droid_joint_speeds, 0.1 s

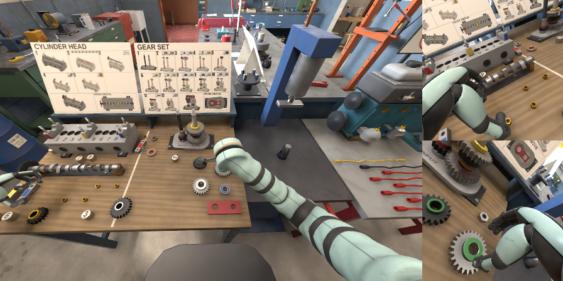R joints 40 15 -38 116 57 -143 114, 453 -59 71, 0 0 -100, 98 -18 0, 52, tips 13 7 105, 20 72 105, 6 72 105. L joints -22 65 36 89 135 -84 3, 327 547 109, -2 -48 -87, -100 7 -1, 29, tips 13 -11 91, 13 -68 92, 5 -37 62. Torso joints 245. Base. Head -1 41. Camera 140 1 549, 66 -2 -75, -2 -100 0

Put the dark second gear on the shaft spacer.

[0.00, 0.00, 0.00, 0.00, 0.00, 0.00, 0.00, 0.36, 0.000, 0.000, 0.000, 0.000, 0.000, 0.000, 0.000, 0.000, 0.000, 0.17, -0.11, -0.09, -0.83, 0.27, -0.34, -0.42, 0.64, 0.000, 0.000, 0.000, 0.000, 0.000, 0.000, 0.000, 0.000, 0.000, 0.000, 0.000, 0.000, 0.00, 0.00, 0.00]
